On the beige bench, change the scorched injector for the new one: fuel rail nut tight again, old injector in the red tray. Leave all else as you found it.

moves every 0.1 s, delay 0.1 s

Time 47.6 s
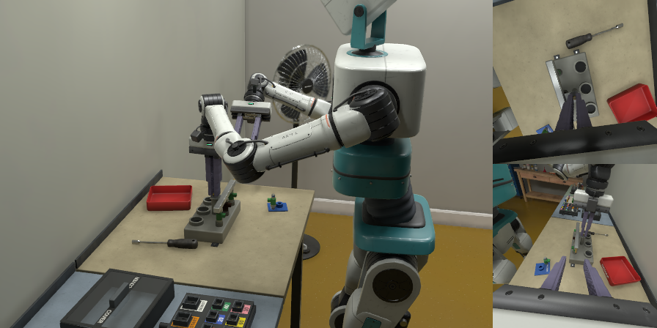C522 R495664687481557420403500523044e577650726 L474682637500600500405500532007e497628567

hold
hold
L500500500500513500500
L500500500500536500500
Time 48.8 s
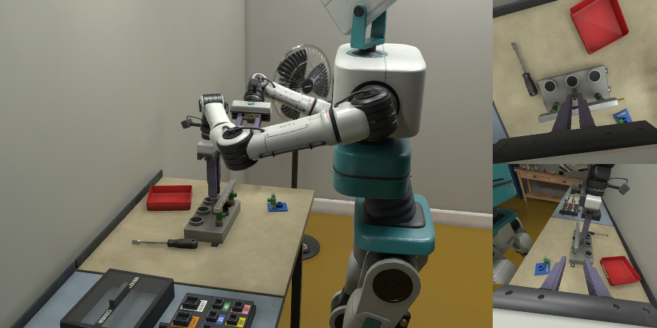C522 R495664687481557420403500523044e577650726 L474682637500600500540500591014e493620565

L500500500500558500500
L501500500500558500500
L500500500500558500500
L500500500500558500500
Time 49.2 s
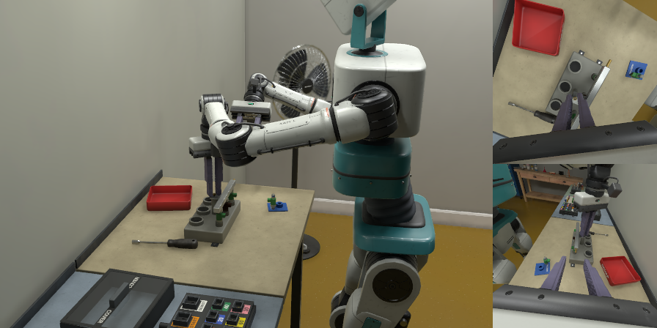C522 R495664687481557420403500523044e577650726 L474682637500600500598500517014e492616564

L500500500500558500500
L500500500500559500500
L500500500500558499500
L500500500500558499500
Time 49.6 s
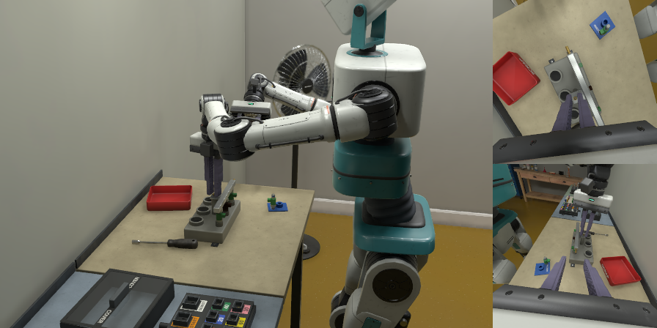C522 R495664687481557420403500523044e577650726 L474682637500600500576500436014e492613564

L500499500500558500500
L500500500500558500500
L500500500500558500500
L500500500500558500500
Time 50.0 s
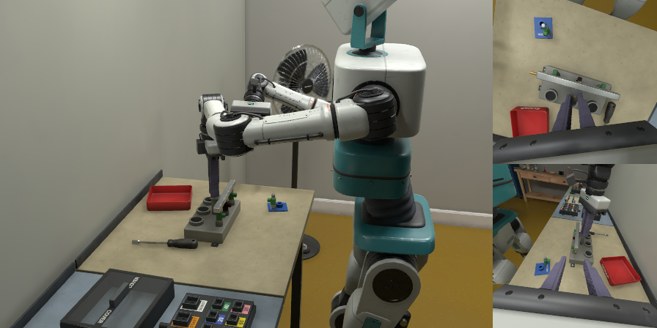C522 R495664687481557420403500523044e577650726 L474682637500600500511500401014e491611564

L500500500500558500500
L500500500500558500500
L500500500500545500486
L500500500500522500500
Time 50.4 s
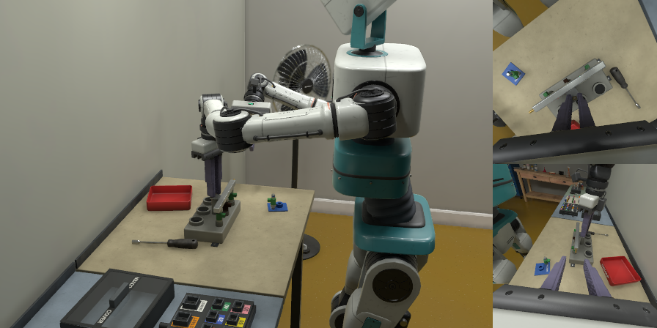C522 R495664687481557420403500523044e577650726 L474682637500600500428500430014e491608564

L500500500500506500500
hold
hold
hold
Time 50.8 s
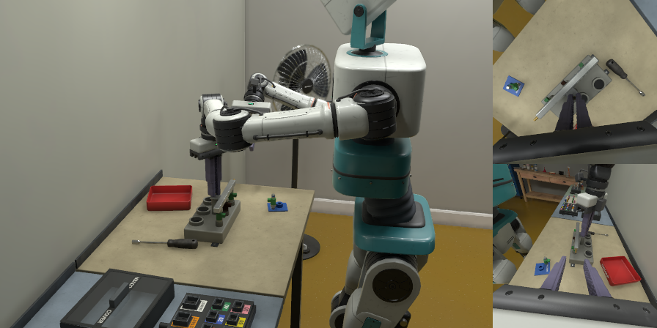C522 R495664687481557420403500523044e577650726 L474682637500600500425500434007e491608564

L500500500500487500500
L500500500500464500500
L500500500500448500500e501507499
L500499500500443500500
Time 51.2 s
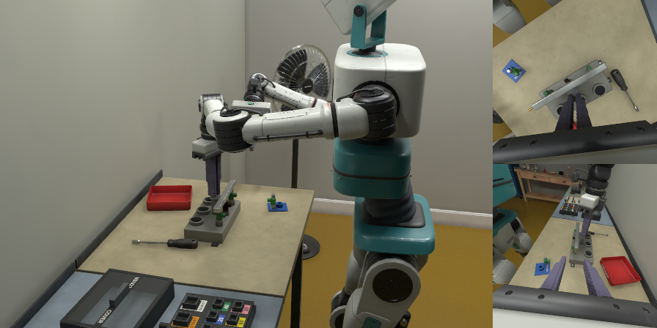C522 R495664687481557420403500523044e577650726 L474682637500600500452500412007e491609564

L500499500500442500500
L500499500500441500500
L500499500500441500500
L500499501500442500500
